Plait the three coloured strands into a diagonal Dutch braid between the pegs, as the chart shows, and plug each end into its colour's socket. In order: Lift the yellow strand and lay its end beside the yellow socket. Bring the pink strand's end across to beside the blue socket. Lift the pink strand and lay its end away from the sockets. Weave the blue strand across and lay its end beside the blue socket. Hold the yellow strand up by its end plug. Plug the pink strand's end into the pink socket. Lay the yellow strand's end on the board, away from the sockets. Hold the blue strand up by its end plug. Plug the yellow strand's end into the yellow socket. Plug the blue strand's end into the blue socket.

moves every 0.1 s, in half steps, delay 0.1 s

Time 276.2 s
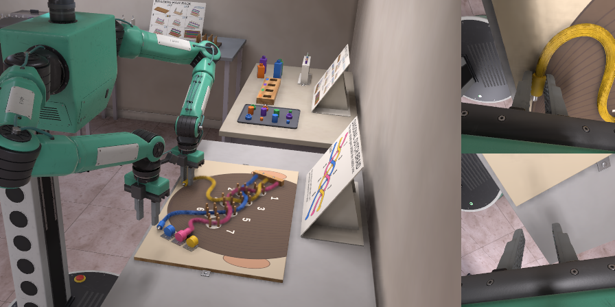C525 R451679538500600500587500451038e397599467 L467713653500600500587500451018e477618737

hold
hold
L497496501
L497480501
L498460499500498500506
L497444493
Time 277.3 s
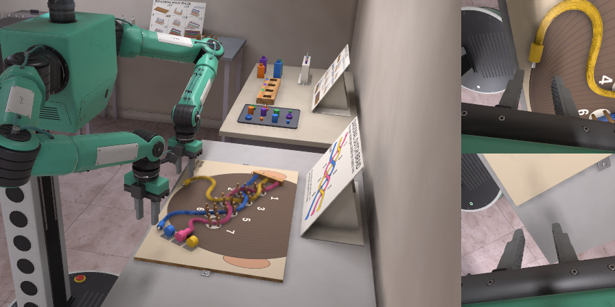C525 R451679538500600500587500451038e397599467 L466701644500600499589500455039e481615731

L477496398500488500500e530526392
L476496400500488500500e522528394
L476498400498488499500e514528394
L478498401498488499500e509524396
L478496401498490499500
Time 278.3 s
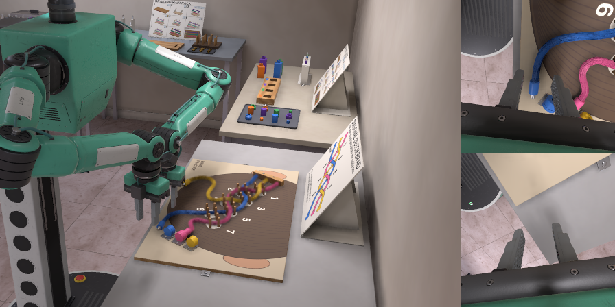C525 R451679538500600500587500451038e397599467 L455700591500600500597500475039e488628676

L494498475
hold
hold
hold
hold
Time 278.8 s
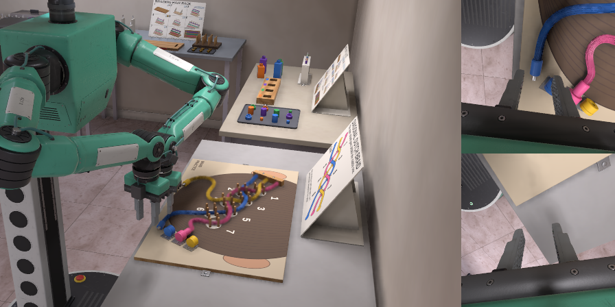C525 R451679538500600500587500451038e397599467 L454699584500600500597500477039e486629669

hold
L498516503
L498534503
L498548503
L496552502e489522496
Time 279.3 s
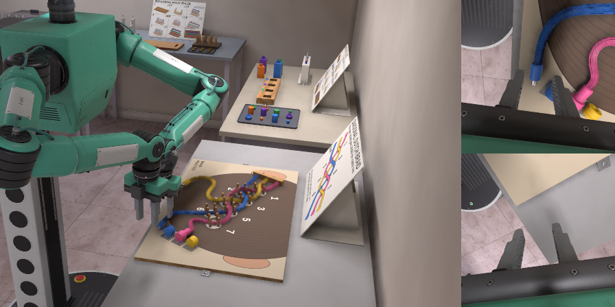C525 R451679538500600500587500451038e397599467 L453704584500600500597500477039e486631669

L496546502500500500500e491518495
L496534502
L497518501
hold
hold
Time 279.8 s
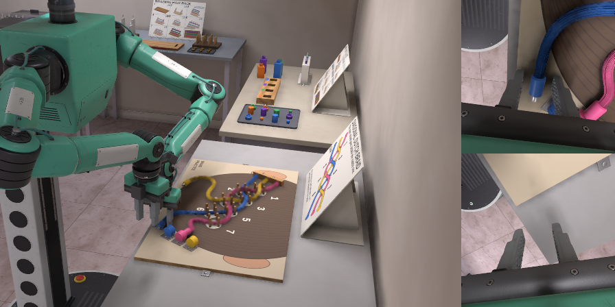C525 R451679538500600500587500451038e397599467 L453714584500600500597500477039e483636669

L499500502500500500496
hold
hold
L499498502498500499466
hold
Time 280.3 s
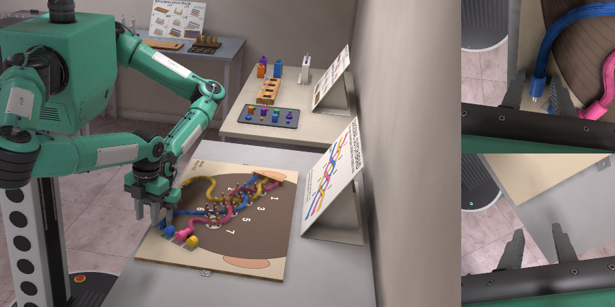C525 R451679538500600500587500451038e397599467 L453714584500600500597500477025e483636669

hold
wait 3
L508484507500502500500
L521468512502504501500
L545458522502508501500
R499498506 L568456531500512500500
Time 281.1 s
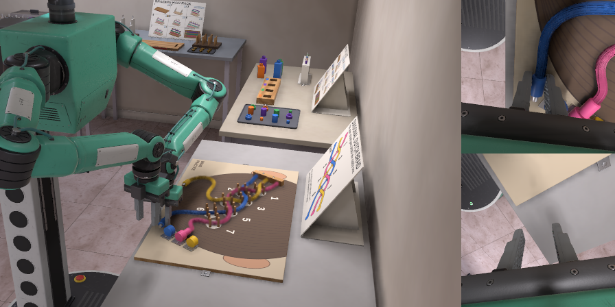C525 R451679538500600500587500451038e397599467 L455711585500600500597500476018e485633670

R503502523 L581458537500512500500
R505506545 L586466540500510500500
R510512576e581514528 L588468539500510500500e516460547
R513514599e607520543 L590468540500510500500e514460546
R516516610e616526556 L588466539500510500500e512464542
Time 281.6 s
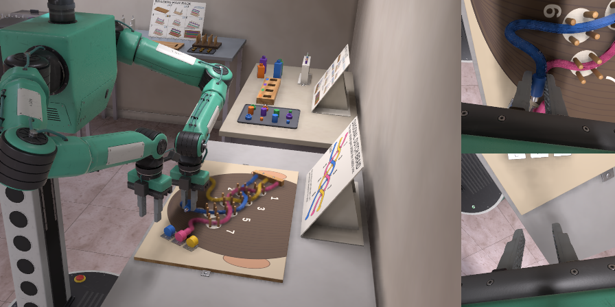C525 R452681547500600500587500451038e407601470 L476701593500600500594500466018e490623683

R515518611e612532565 L586464540500510500500e509468540
R513518610e606534573 L584460539501512498500e507466535
R514518609e599534580 L582458538501512498500e507468532
R515518611501498498500e595534587 L584456539500512500500e505468531
R516516610 L582456538498512499500
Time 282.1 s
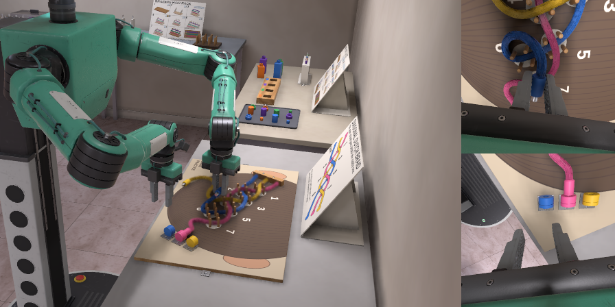C525 R457686576500600500587500451038e436609488 L499692603500600501590501457018e492614694

R515516611 L585456537498514499500
R516518610 L582458538501514498500
R516518610 L582456538501512498500
R516518610 L577458535500512500500
R515518611e547524608 L562468528500510500500
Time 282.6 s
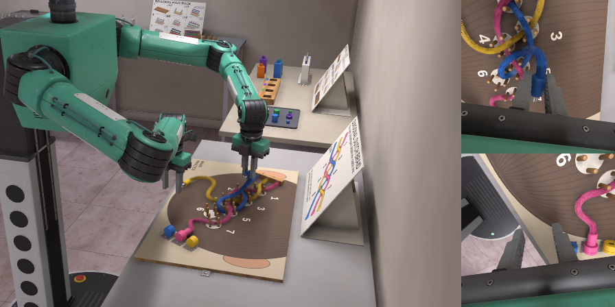C525 R461691605500600500588500452038e455618514 L521681613500600500584500446018e493607700

R515518611 L544476520501506498500
R514518609 L520488510
R515518607 L505494503500502500500
R515518607499500497500
R514518604
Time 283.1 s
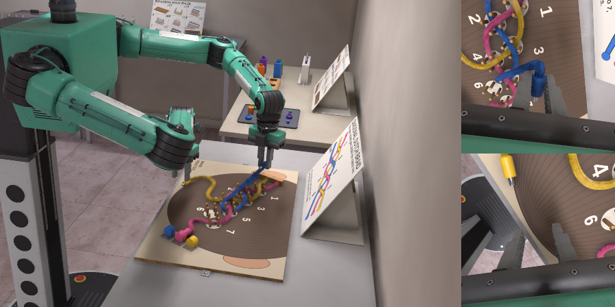C525 R465696634499600500588501452038e465625542 L532676618500600500581500442018e493605701

R512514584
R509508559
R504504528
R500500507
hold
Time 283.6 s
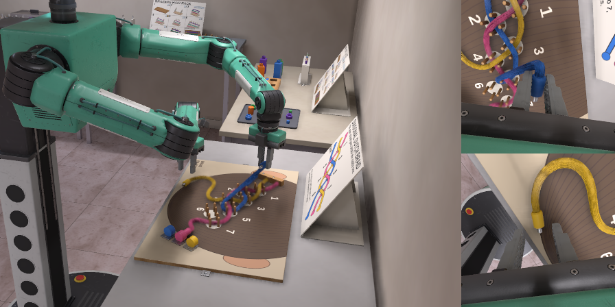C525 R468699654500600499588500452038e466628562 L532676618500600500581500442018e493605701

hold
hold
hold
hold
R498498496 L498496496
hold
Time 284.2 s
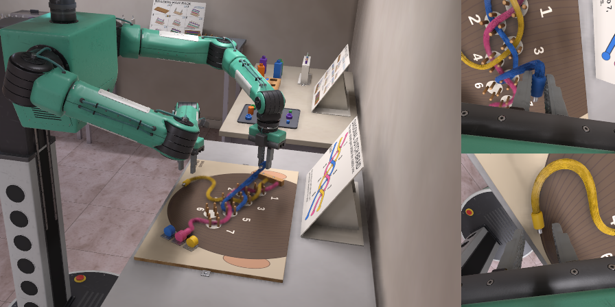C525 R468699653500600500588500452038e466628562 L532676618500600500581500442018e493605701

hold
hold
R500516500
R499534502
R498548503
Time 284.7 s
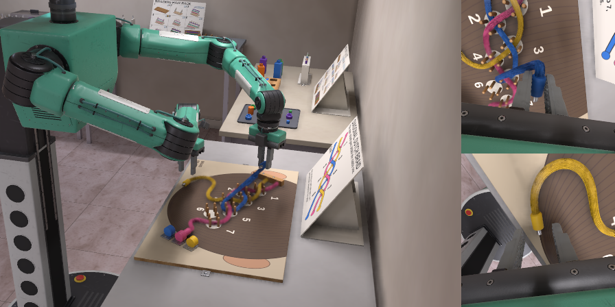C525 R468702653500600500588500452038e466629562 L532676618500600500581500442018e493604701

R498550503
R499544502
R497532501
R497516501502500501500
R498504499
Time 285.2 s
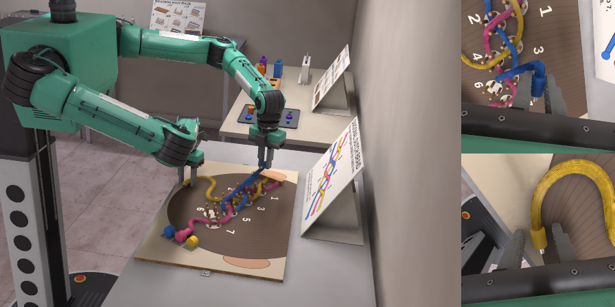C525 R468713654500600499588500452038e463635564 L532676618500600500581500442018e493604701

hold
R499500497501500498496
hold
hold
hold
R498500499498500499465
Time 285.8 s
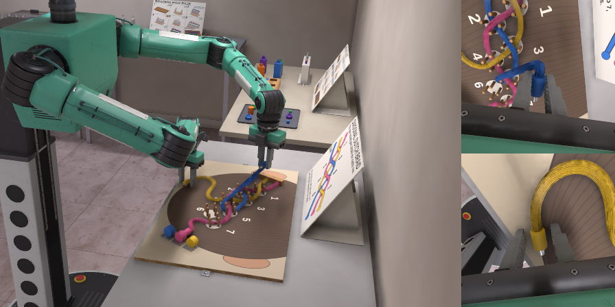C525 R468713654500600501588501452034e463635564 L532676618500600500581500442018e493605701

hold
hold
R498500499
hold
hold
R499484495
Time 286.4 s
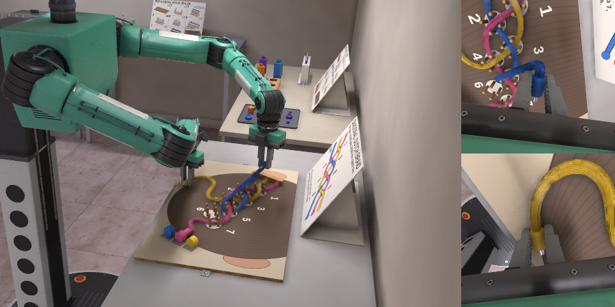C525 R468713654500600500588500452017e463635564 L532676617500600500581500442018e493605701

R499466486502502501500
R504444463
R505432440500504500500
R507426427500504500500 L497498498
R509426426499506502500
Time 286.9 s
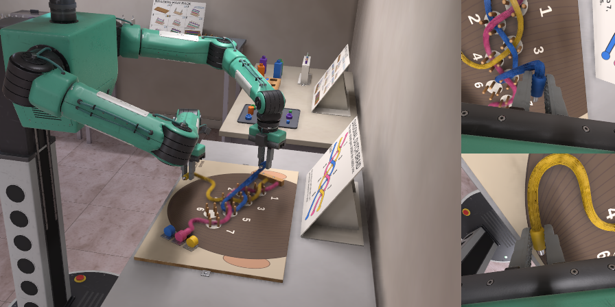C525 R470701645500600501587500450017e465629556 L532676618500600500581500442018e493605701

R512422426
R513420428499504502500
R513418428500506500500
R512418430500506500500
R514420434
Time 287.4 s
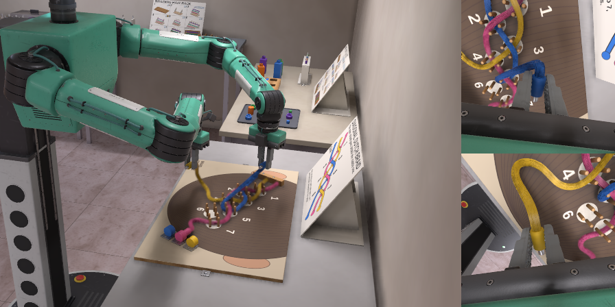C525 R474681626500600501584501446017e465617536 L532676618500600500581500442018e493605701

R518424439499504502500
R519428441497506501500
R520432444498506499500
R519440446
R522448448
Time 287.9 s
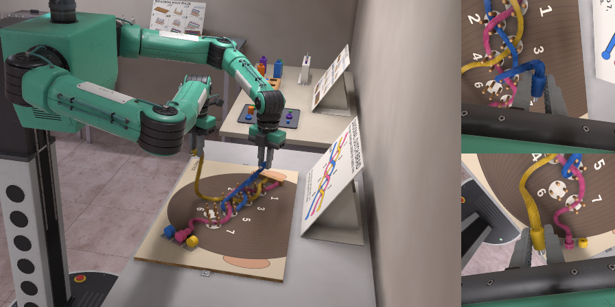C525 R479662610500600500582500443017e462605520 L532676617500600500581500442018e493605701

R523460451499502502500
R522472455499504502500
R523482458
R525492459
R523504458
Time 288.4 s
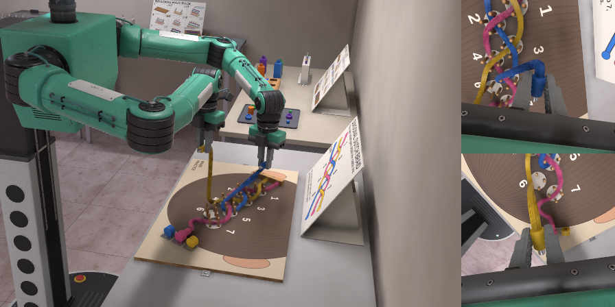C525 R486654598499600500581501441017e457600510 L532676617500600500581500442018e493605701

R521512457
R518522455
R517530452
R514536450
R512538449
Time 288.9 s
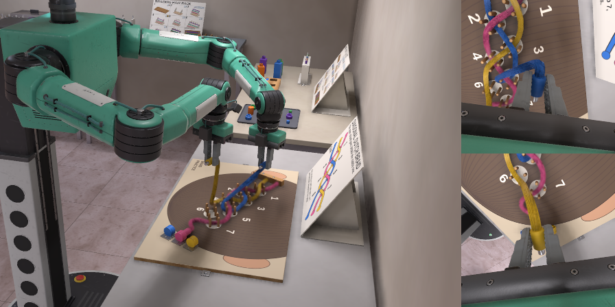C525 R491659586499600500581501441017e451601503 L532676617500600500581500442018e493605701

R508544449
R504546451e473518472
R497550454e475514476
R496550460
R493554465
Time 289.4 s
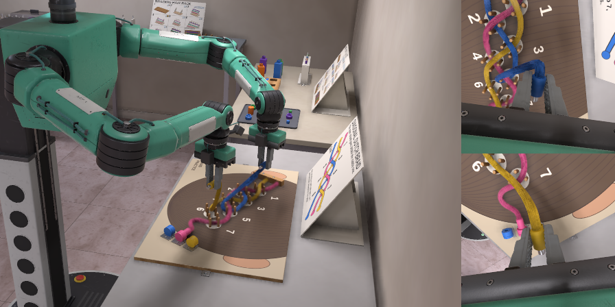C525 R493672573499600500581500441017e444606495 L532676617500600500581500442018e493604701

R491554472
R491556480
R491560488
R489562496501500498500
R487562502
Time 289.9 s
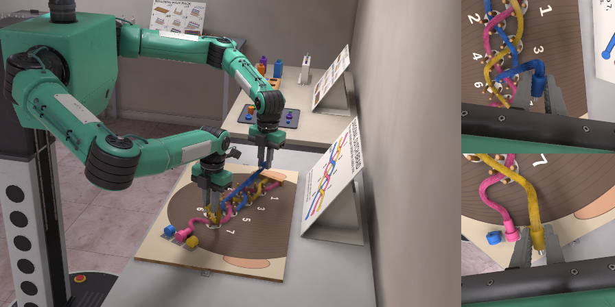C525 R491688566499600500581500441017e439612492 L532676617500600500581501442018e493605701

R488562509
R487560513
R486558515
R484556516
R484546511
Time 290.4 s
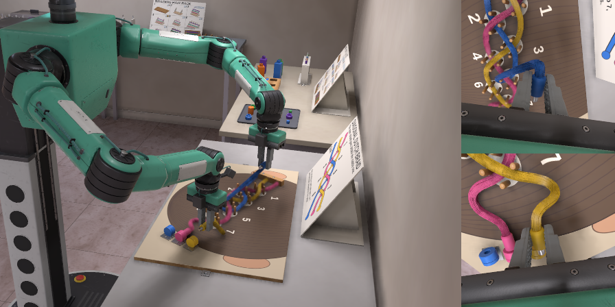C525 R488704569500600500581500441017e439621494 L532676617500600500581501442018e493605701

R487536506
R492522502
R496508502
hold
hold
hold
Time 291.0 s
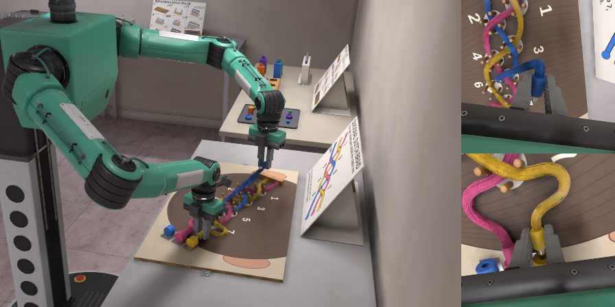C525 R486711570500600500581500441017e438626496 L532676617500600500581501442018e493605701

hold
R499496502
hold
R498498503
hold
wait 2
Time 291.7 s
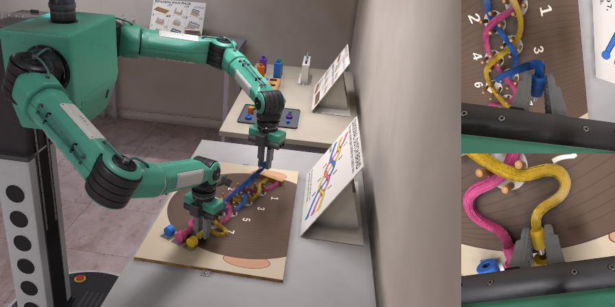C525 R486711570500600500581500441017e438626496 L532676617500600500581501442018e493605701

R498500496
R495502492
R495502492
R492500493
R491498492
R491498492
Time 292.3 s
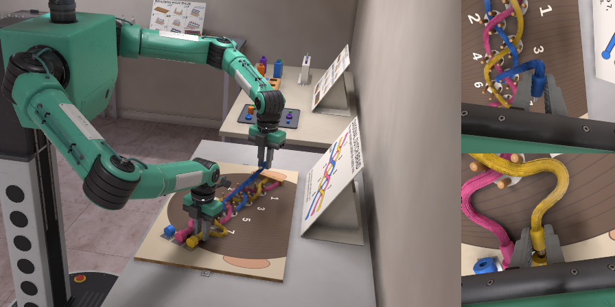C525 R486712569500600500581500441017e437626495 L532676617500600500581501442018e493605701

R494498494
R495498497
hold
hold
R492498493499500502500
R488498488e497492493
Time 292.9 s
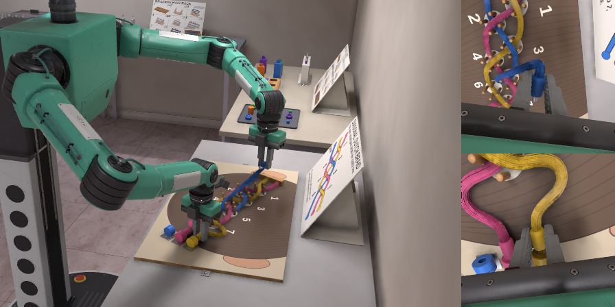C525 R485711568500600501581500441017e436625494 L532676617500600500581501442018e493605701

R486498485
R485498482
R484500481
R488498486
hold
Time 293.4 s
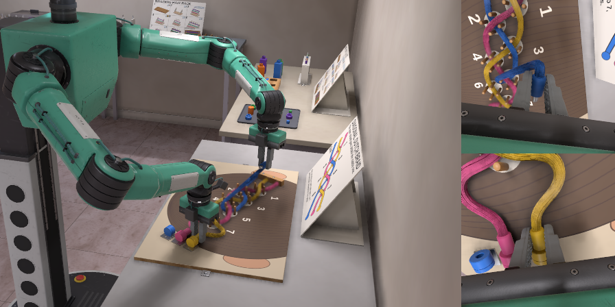C525 R484711566501600502581500441017e435624492 L532676618499600500581501442018e493604701

R488500488
R492500493
R497500498
R499500502
R501498503
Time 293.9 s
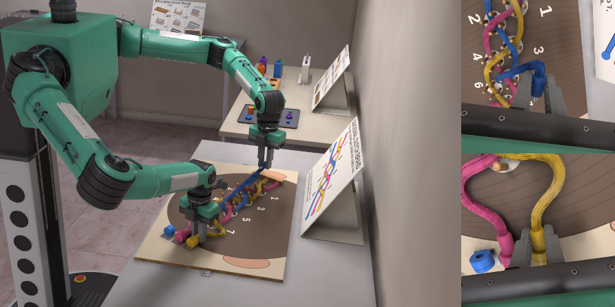C525 R484711566500600501581500441017e435624492 L532676617500600500581500442018e493604701

R501498503
hold
hold
R501498503501500498515 L490484494
R501494503 L477470484498500499500e504480489
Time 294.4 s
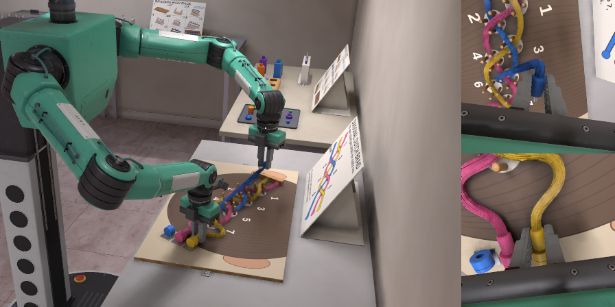C525 R484711566499600500581501441017e436625493 L532676617500600500581501442018e493604701

R501478503 L456454472e504472489
R498456499500500500506 L441444467
R495432485 L428440461
R490418466 L424446464
R487418443 L421458464
